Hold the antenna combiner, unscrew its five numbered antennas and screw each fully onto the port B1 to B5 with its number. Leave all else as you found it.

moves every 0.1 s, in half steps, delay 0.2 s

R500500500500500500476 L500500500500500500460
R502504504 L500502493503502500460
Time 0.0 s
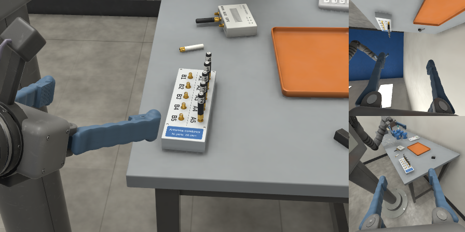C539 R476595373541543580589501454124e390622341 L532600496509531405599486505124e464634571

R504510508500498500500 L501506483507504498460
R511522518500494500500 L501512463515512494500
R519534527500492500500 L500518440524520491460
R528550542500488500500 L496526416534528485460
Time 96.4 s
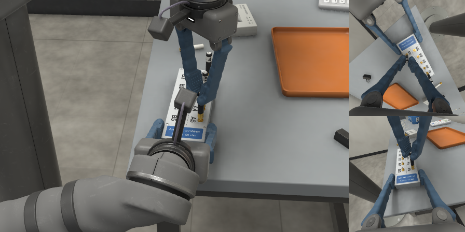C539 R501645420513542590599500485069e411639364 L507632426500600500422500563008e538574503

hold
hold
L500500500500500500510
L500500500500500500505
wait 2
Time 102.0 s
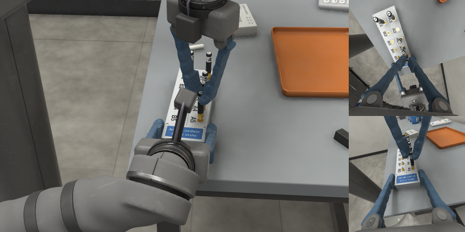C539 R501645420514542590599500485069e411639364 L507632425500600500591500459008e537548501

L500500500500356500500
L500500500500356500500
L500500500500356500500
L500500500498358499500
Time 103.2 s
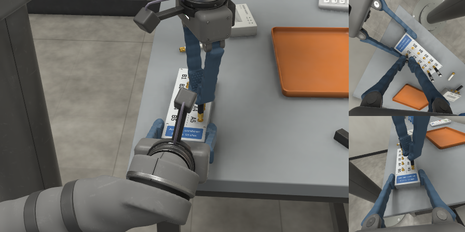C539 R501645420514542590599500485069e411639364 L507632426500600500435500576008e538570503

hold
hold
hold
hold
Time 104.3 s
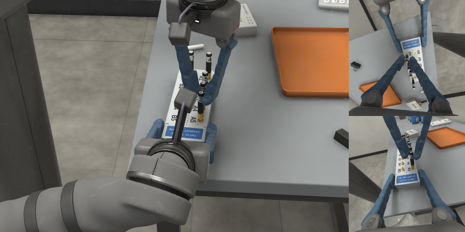C539 R501645420514542590599500485069e411639364 L507632425500600500414500552013e538574503

L500500500500548500500
L500498500499594502500
L500500500499628502500
L500500500500640500500
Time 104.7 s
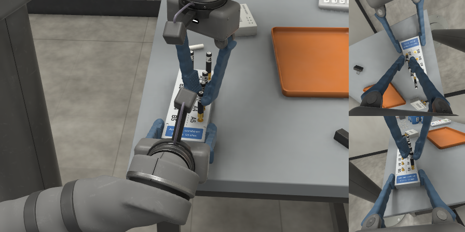C539 R501645420514542590599500485069e411639364 L507632425500600500429500571013e538572503

L500500500500642500500
L500498500500642500500
L500500500500642500500
L500500500500642500500
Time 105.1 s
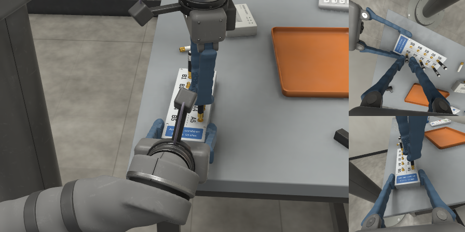C539 R501645420514542590599500485069e411639364 L507632425500600500517500599013e539563503

L500500500500644500500
L500498500499644502500
L500500500499644502500
L500500500500642500500
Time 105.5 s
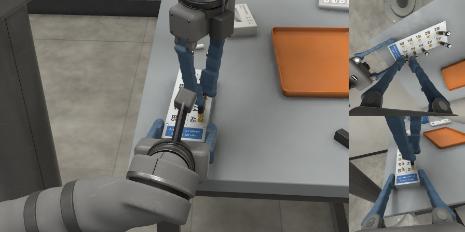C539 R501645420514542590599500485069e411639364 L507632425500600500580500560013e538555502

L500500500500642500500
L500498500500642500500
L500500500500644500500
L500500500500644500500
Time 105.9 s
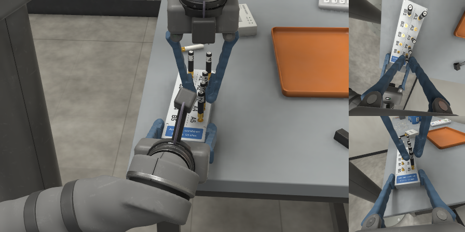C539 R501645420514542590599500485069e411639364 L507632425500600500598500478013e538549501

L500500500500644500500
L500498500500642500500
L500498500500642500500e495480496
L500500500502642501500
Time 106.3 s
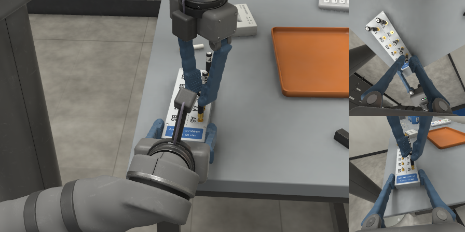C539 R501645420514542590599500485069e411639364 L507632425501600500547500412013e536543500

L500500500502644501500
L500500500500644500500
L500500500500644500500
L500500500500634500500
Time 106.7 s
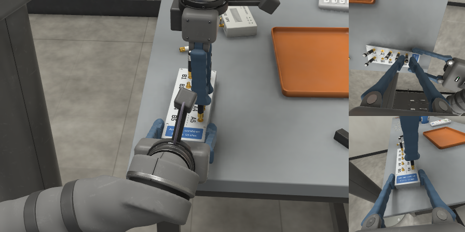C539 R501645420514542590599500485069e411639364 L507632425500600500463500407013e535539499

L500500500500594500500
L500500500500550500500
hold
L500500500
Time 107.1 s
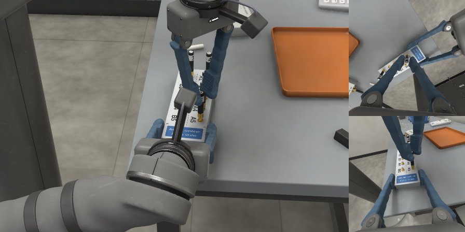C539 R501645420514542590599500485069e411639364 L507632425500600500416500446013e535537498

hold
L500500500500498500487
hold
hold
hold
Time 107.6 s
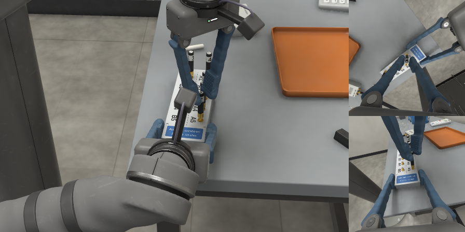C539 R501645420514542590599500485069e411639364 L507632425500600500415500447013e534536498

hold
hold
L500500500500492500500
L500500500500452500500
L500500500500406500500
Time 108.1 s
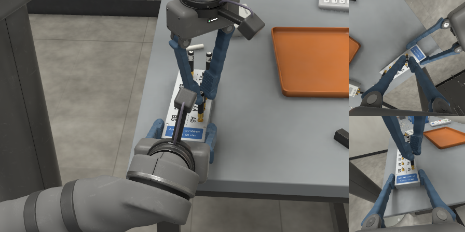C539 R501645420514542590599500485069e411639364 L507632425500600500415500447008e534536498

L500500500500374500500
L500500500500362500500
L500500500499358502500
L500500500499356502500
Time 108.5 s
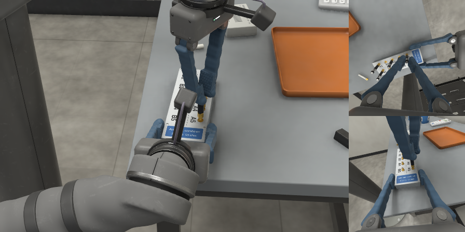C539 R501645420514542590599500485069e411639364 L507632425500600500455500411008e535539499

L500500500500356500500
L500500500500356500500
L500500500500358500500
L500500500500358500500
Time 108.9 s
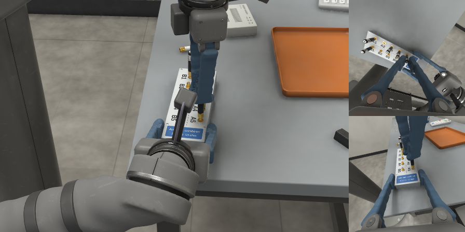C539 R501645420514542590599500485069e411639364 L507632425500600500539500408008e536544500

L500500500500358500500
L500500500500356500500
L500500500500356500500
L500500500500356500500e507544508
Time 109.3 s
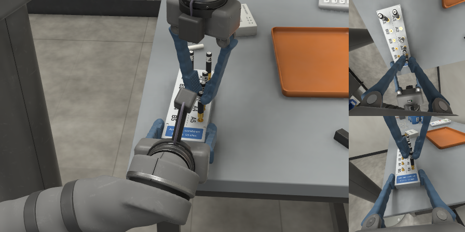C539 R501645420514542590599500485069e411639364 L507632426500600500598500480008e538549501

L500500500500356500500
L500500500500356500500
L500500500500356500500
L500500500500358500500
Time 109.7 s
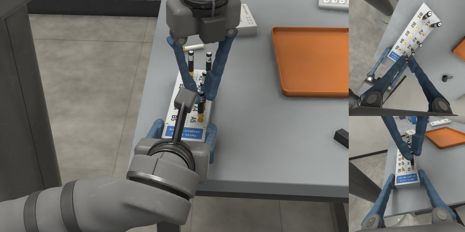C539 R501645420514542590599500485069e411639364 L507632426500600500579500562008e538556502

L500500500500358500500
L500500500500358500500
L500500500500356500500
L500500500500356500500
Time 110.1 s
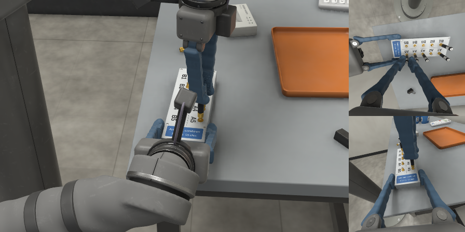C539 R501645420514542590599500485069e411639364 L507632425500600500505500600008e539563503

L500500500500356500500
L500500500500366500500
L500498500500406500500
L500496500500452500500
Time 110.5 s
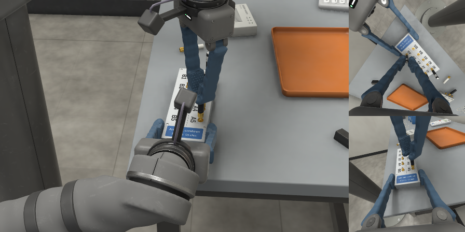C539 R501645420514542590599500485069e411639364 L507632425500600500435500576008e538571503

L500494500500484500500
L500494500
hold
hold
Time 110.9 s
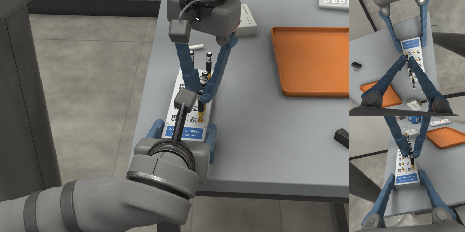C539 R501645420514542590599500485069e411639364 L507631425500600500414500552008e538573503

hold
L500486500
L500472500
L500448500
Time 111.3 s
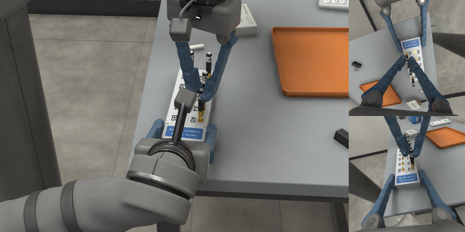C539 R501645420514542590599500485069e411639364 L507630425500600500414500552008e538572503

L499432502
L497430508
L494442521
L491462541
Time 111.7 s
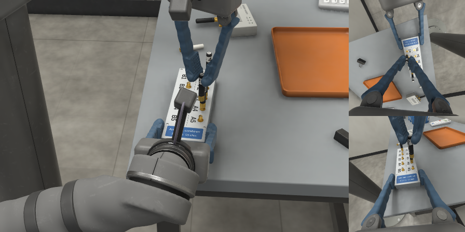C539 R501645420514542590599500485069e411639364 L507620426500600500414500552008e539566503

L488480562
L487492580
L484498591
L484508583
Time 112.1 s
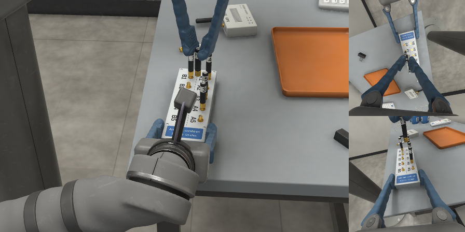C539 R501645420514542590599500485069e411639364 L505615435500600499414501552008e540563510

L485518569
L492538544
L493554525
L497562510
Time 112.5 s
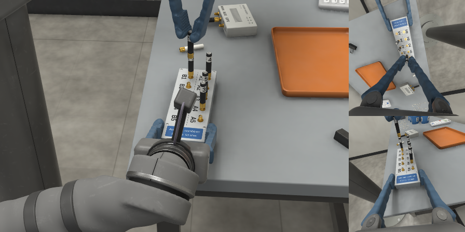C539 R501645420514542590599500485069e411639364 L503618448500600499414501552008e540566522

L498562503
L500546500
L500532500
hold
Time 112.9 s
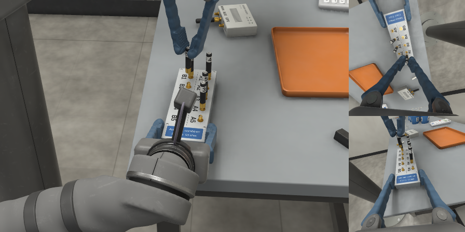C539 R501645420514542590599500485069e411639364 L502628449500600500414500552008e539572523

hold
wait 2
L501504498
L503508500
L501510498
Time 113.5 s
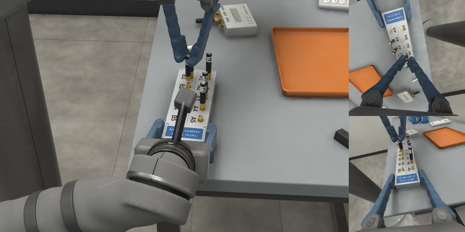C539 R501645420514542590599500485069e411639364 L502630449500600500414500552008e539573524

L500508500
L500506500
L500506500
hold
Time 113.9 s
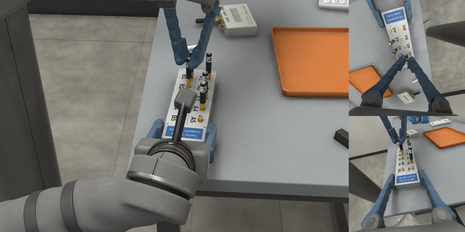C539 R501645420514542590599500485069e411639364 L503631449500600500414500552008e539574524

L500502500
hold
hold
L500502500500548500500
L500502500500596500500
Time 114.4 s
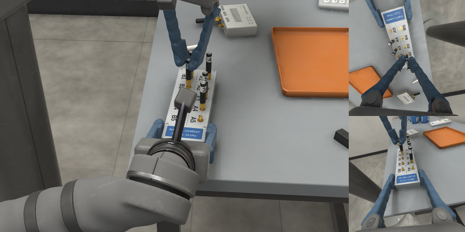C539 R501645420514542590599500485069e411639364 L503632449500600500415500553008e539574524

L500502500500632500500
L500502500500640500500
L500502500500642500500
L500502500500642500500
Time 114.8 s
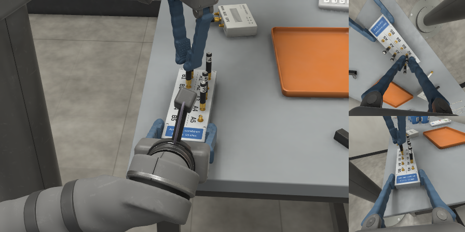C539 R501645420514542590599500485069e411639364 L502632449500600500464500593008e539568524

L500502500500642500500
L500502500498642499500
L500502500498642499500
L500502500498642499500
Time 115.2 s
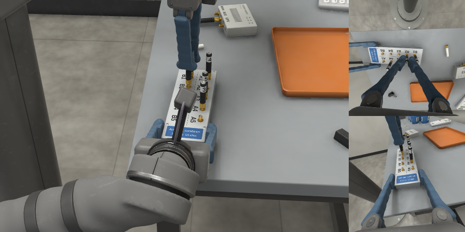C539 R501645420514542590599500485069e411639364 L502632449500600500547500588008e540560523

L500502500500642500500
L500502500500642500500
L500502500500642500500
L500502500500642500500
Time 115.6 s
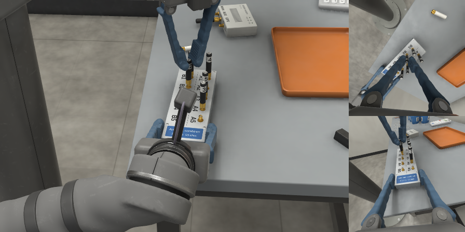C539 R501645420514542590599500485069e411639364 L503632449500600500597500523008e539552523

L500502500500642500500
L500502500500642500500
L500502500500642500500
L500502500500642500500
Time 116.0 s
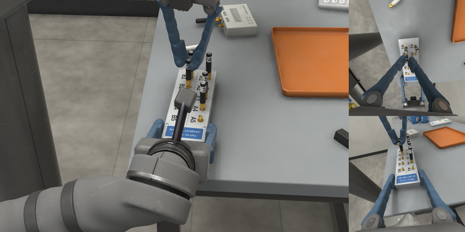C539 R501645420514542590599500485069e411639364 L503632449500600500581500441008e539546522

L500502500500642500500
L500502500498642499500
L500502500498642499500
L500502500500642500500
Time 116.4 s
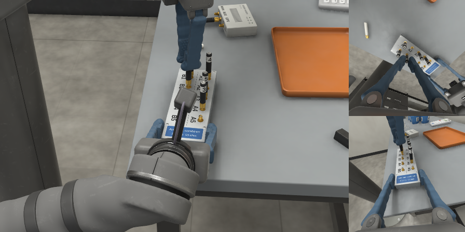C539 R501645420514542590599500485069e411639364 L503632449500600500509500400008e537540520

L500502500500642500500
L500502500500636500500
L500502500500596500500
hold
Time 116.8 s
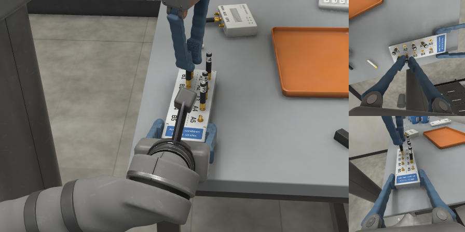C539 R501645420514542590599500485069e411639364 L503632449499600500431500428008e536535519

hold
hold
hold
L500502500500500500510
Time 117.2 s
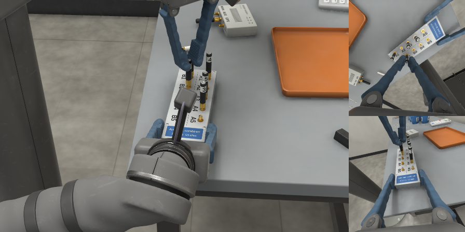C539 R501645420514542590599500485069e411639364 L503632449500600500417500444008e536533518

L500502500500500500505
hold
hold
hold
hold
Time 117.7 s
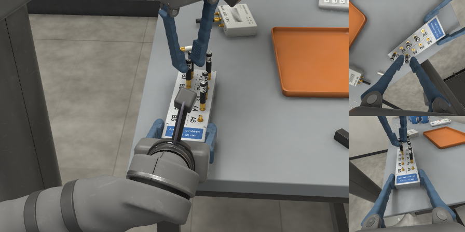C539 R501645420514542590599500485069e411639364 L503632449499600500417500445019e536534518

L500498500500492500500
L500498500500452500500
L500498500500406500500
L500500500501374498500
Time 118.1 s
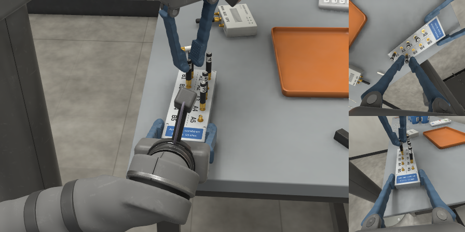C539 R501645420514542590599500485069e411639364 L503632449499600500426500433014e536534518

L500500500501362498500
L500500500500358500500
L500498500498358499500
L499500502500358500500
